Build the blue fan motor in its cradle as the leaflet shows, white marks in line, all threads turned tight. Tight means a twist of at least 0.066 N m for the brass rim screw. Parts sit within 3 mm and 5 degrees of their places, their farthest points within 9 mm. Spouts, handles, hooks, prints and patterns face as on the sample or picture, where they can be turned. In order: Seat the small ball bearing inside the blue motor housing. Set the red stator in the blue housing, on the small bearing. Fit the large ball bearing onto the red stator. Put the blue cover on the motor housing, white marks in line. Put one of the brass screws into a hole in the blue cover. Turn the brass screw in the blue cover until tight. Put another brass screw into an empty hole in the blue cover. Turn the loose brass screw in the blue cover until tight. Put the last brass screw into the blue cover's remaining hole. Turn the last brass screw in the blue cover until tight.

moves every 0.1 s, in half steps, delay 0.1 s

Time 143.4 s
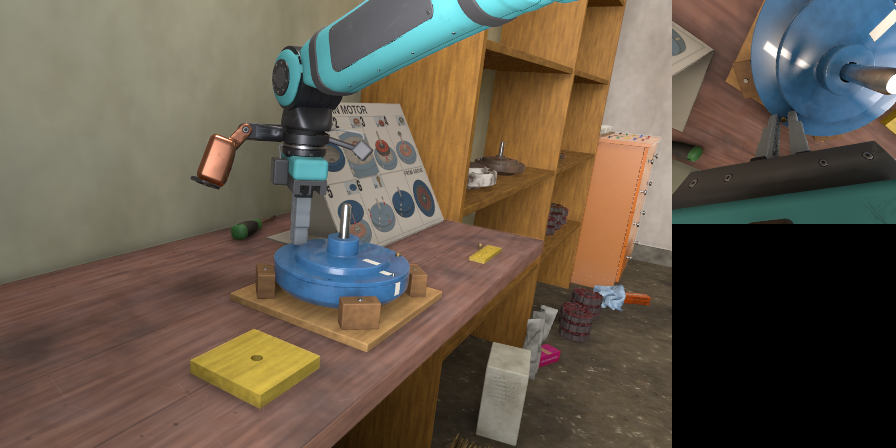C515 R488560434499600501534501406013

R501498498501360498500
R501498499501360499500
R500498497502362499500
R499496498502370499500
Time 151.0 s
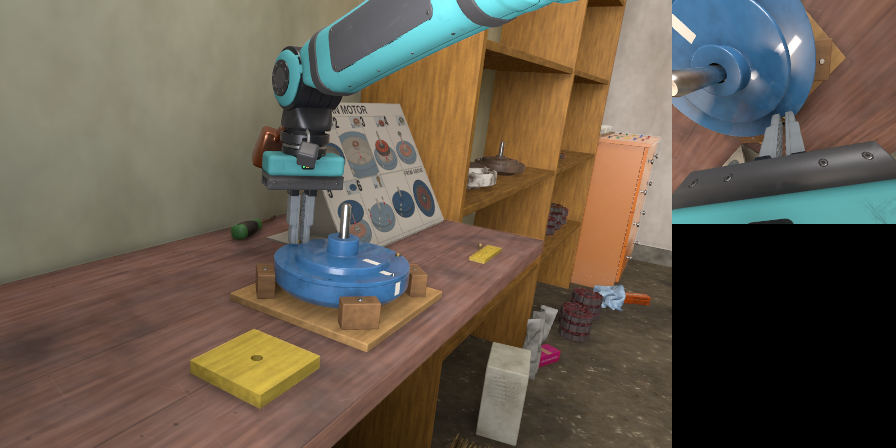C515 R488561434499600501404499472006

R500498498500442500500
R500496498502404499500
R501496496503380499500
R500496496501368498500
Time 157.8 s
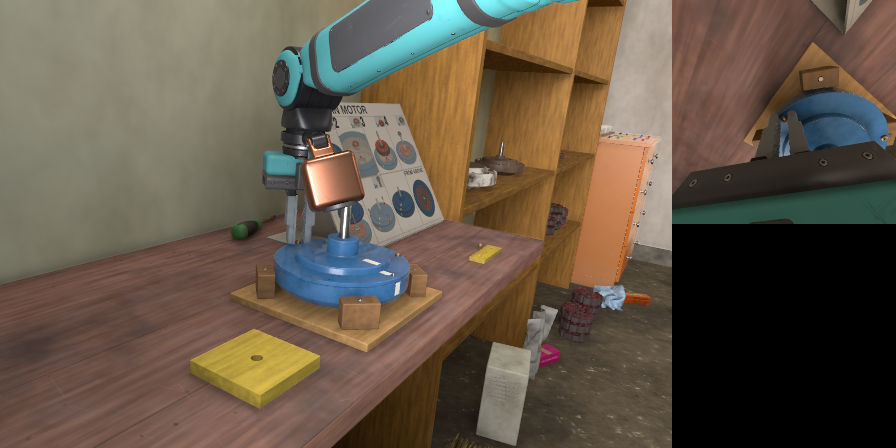C515 R488561434499600501597501525012

R500496498500532500487
R500496498500564500500
R500496498500600500500
R500496498500622500500
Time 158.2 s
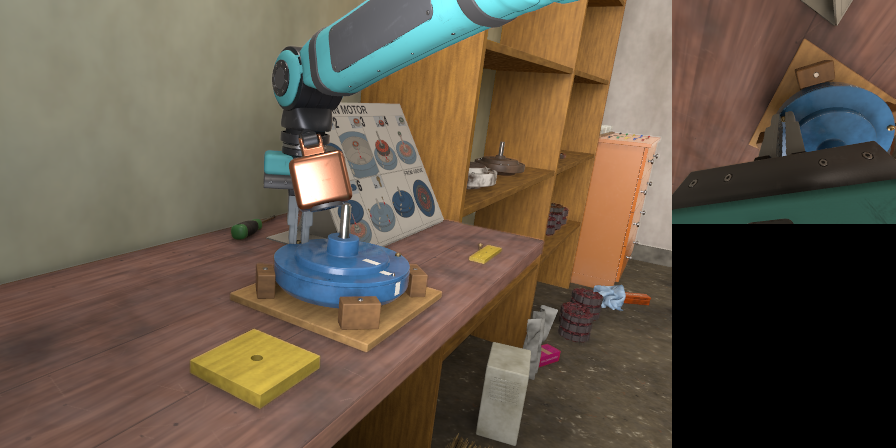C515 R488561434499600501600501507006

R500496498500634500500
R500496498498638502500
R501496497499640503500
R501496497499640503500
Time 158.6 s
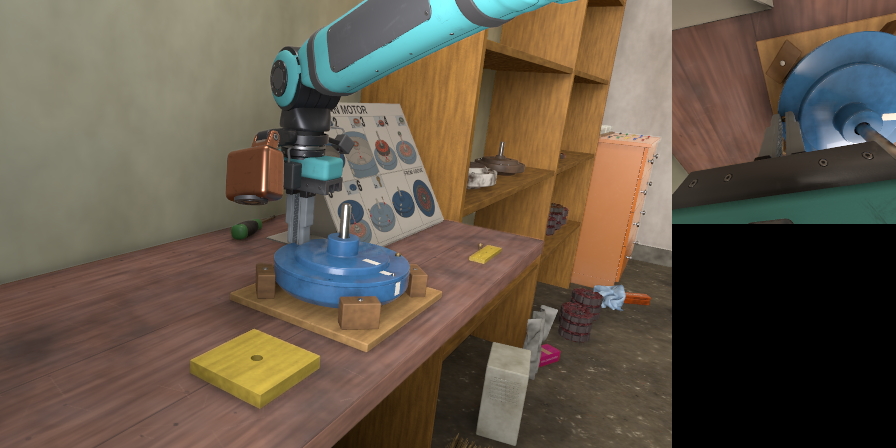C515 R488561434500600501581500441006

R500496497500640503500
R501496498500640503500
R501496498501640503500
R501496498499640502500
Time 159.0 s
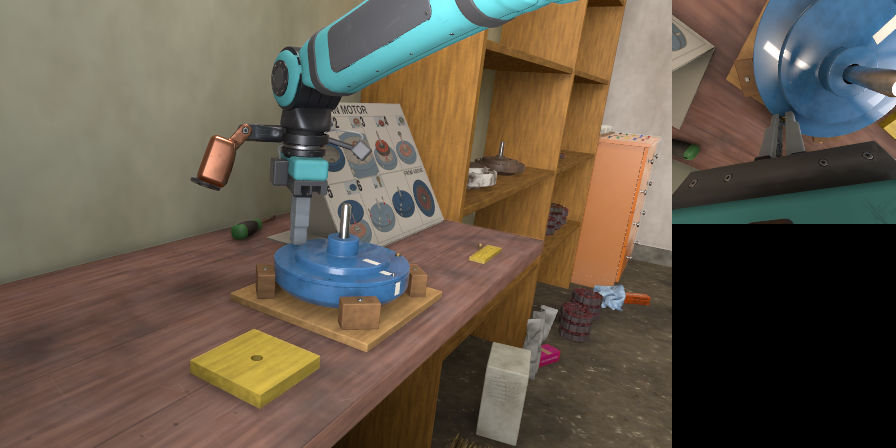C515 R488561434499600500519500402006

R500496498500640500500
R502496498500642500500
R501496498500642500500
R501496497500640500500
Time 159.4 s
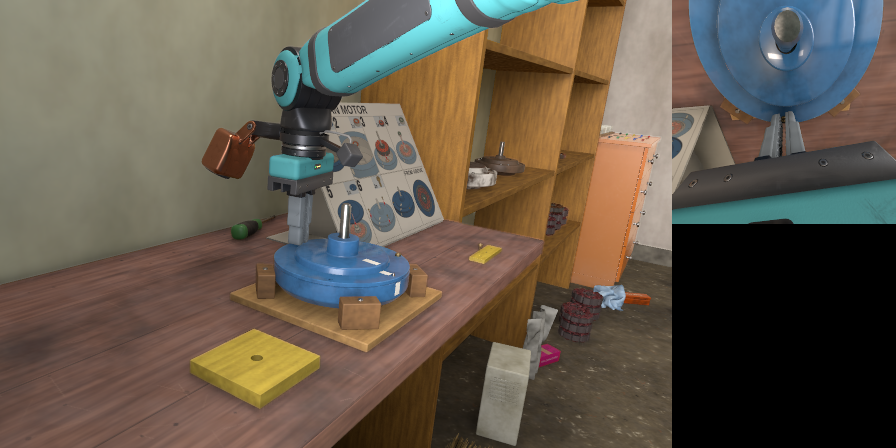C515 R488561434499600500447500415006

R500496497500630500500
R500496497500614500500
R500496496500580500500
R502496496500540500510
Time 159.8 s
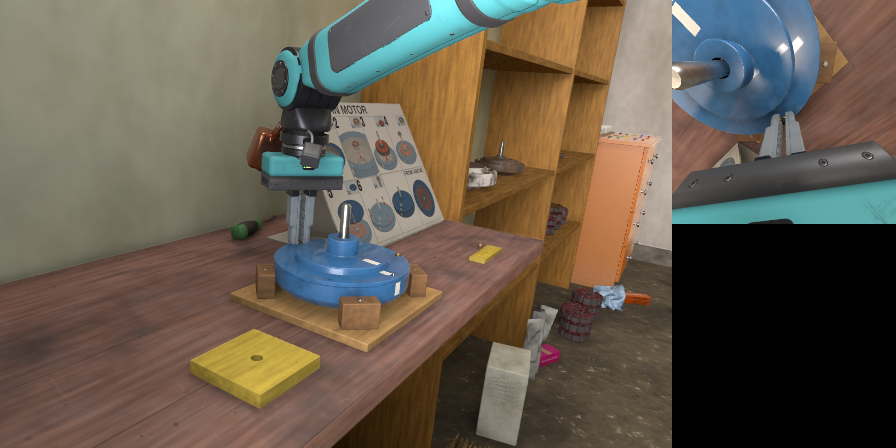C515 R488561434500600500405500468006

R501496496500488500506
R500498498500442500500
R500498498502404500500
R501498498502380501500
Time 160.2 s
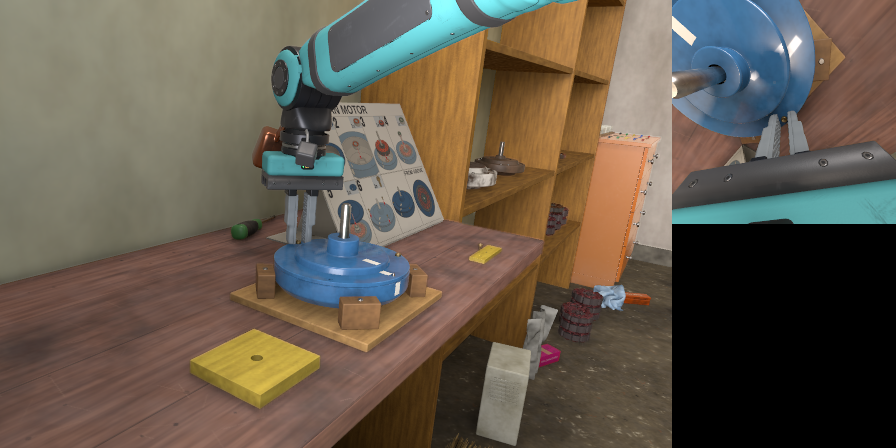C515 R488561434500600500407500463012

R501496498500368500500
R500496497501362498500
R500498497501360499500
R501498497502360499500
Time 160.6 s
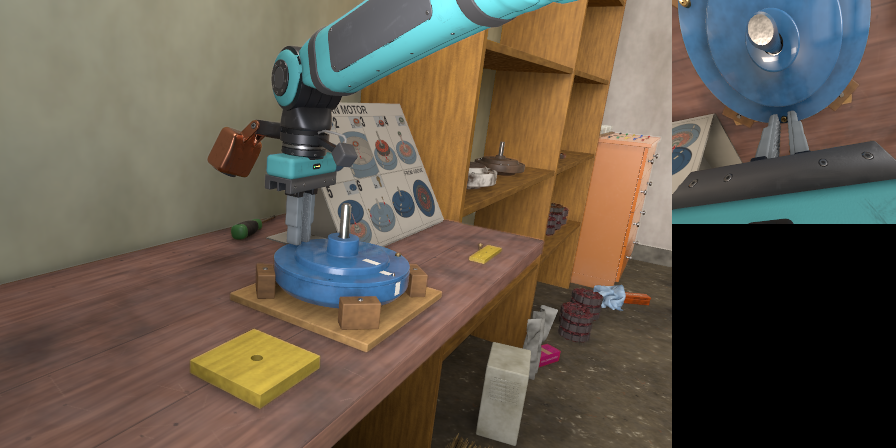C515 R488561434500600501452500412012

R501498497500360500500
R500496498500360498500
R500496498500360498500
R500496498500358498500
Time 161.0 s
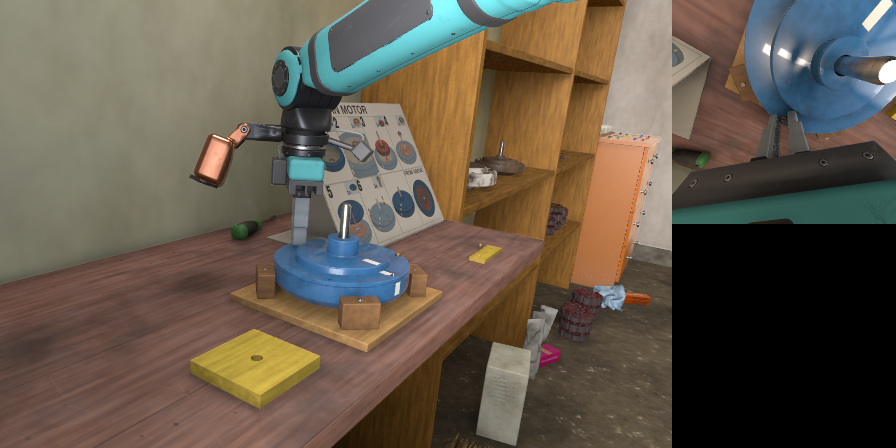C515 R488561434500600501525501403012

R501498498500358500500
R501498498500358500500
R501498499501360499500
R500498497502362499500
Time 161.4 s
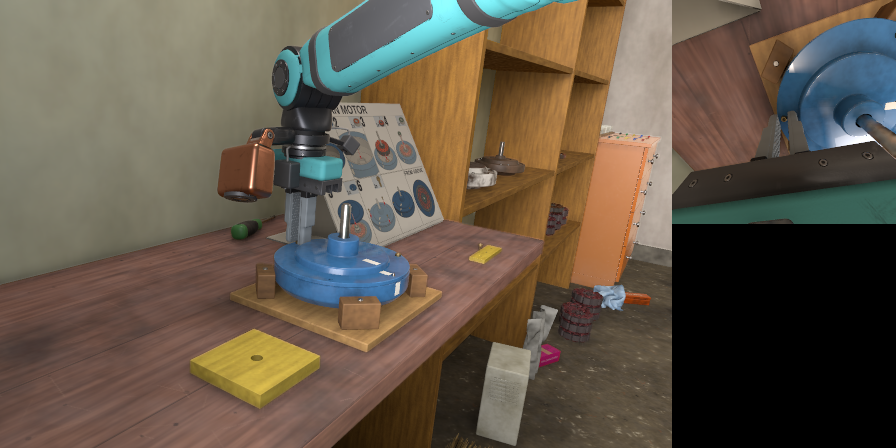C515 R488561434499600501585501447012

R501498497501370497500
R499498498501386498500
R500498498500420498500
R500496498500454500500
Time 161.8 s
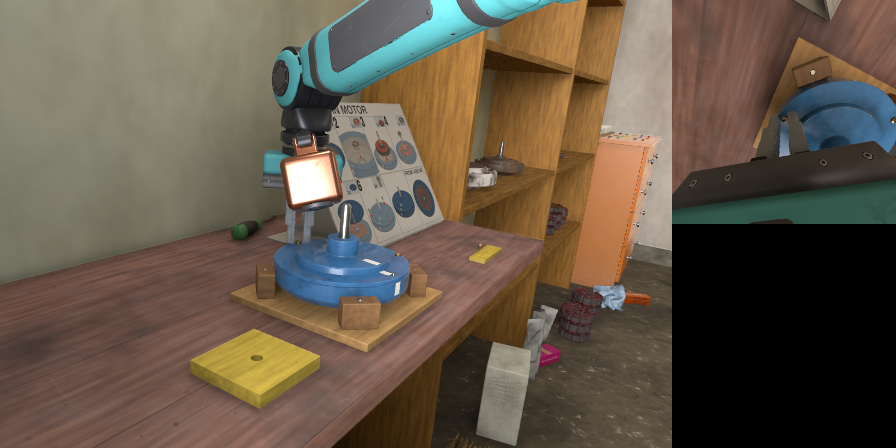C515 R488561434499600501599501511012

hold
hold
hold
hold
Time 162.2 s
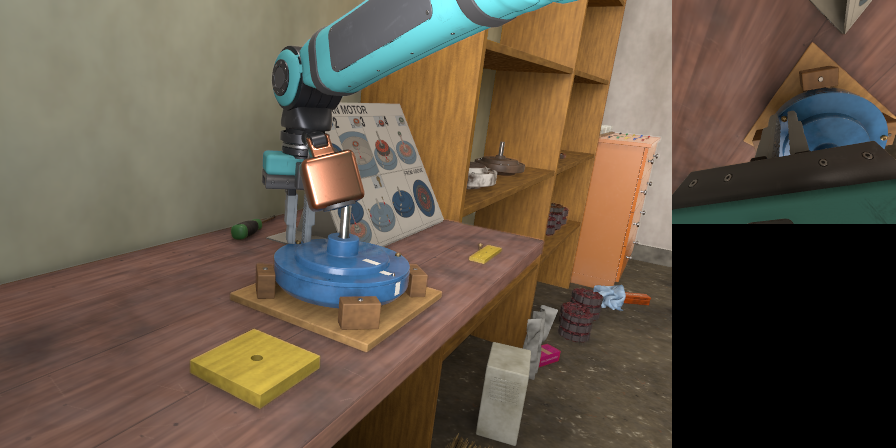C515 R488560434499600500597501525012

R500498498500532500487
R500498498500564500500
R500498498500600500500
R500498498500622500500
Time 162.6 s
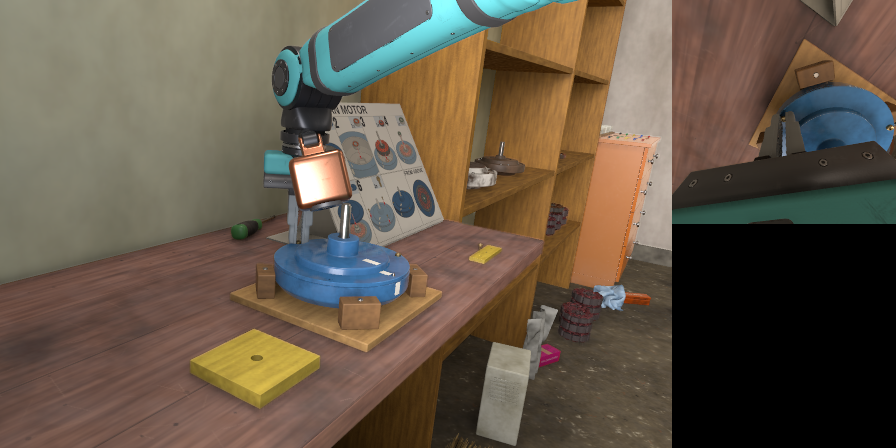C515 R488560434499600501600500507006

R500498498500634502500
R500498498500638502500
R501498497499640503500
R501498497499636503500
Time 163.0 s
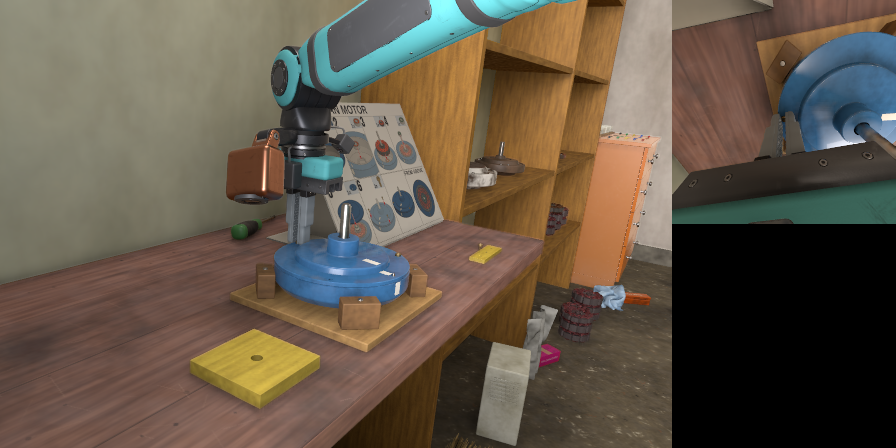C515 R488560434500600501581500441006

R500498497500612503500
R500498497502586501500
R501498498500468500500
hold
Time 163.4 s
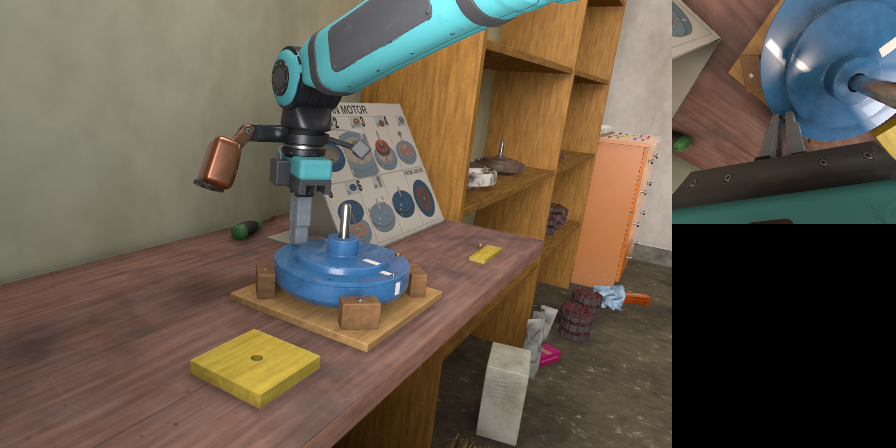C515 R488560434500600501536501407006

hold
hold
hold
R501496498500510500500
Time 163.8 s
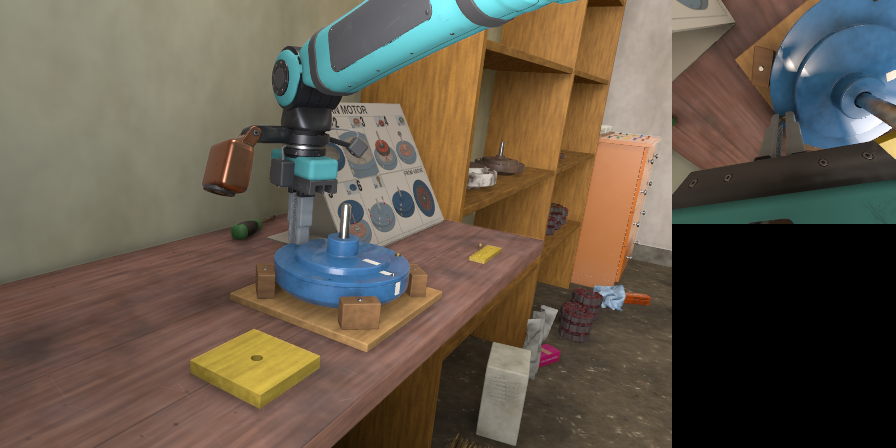C515 R488561434499600500559501419006

R501496498500526500500
R501496498500530500500
R501496498501524498500
hold
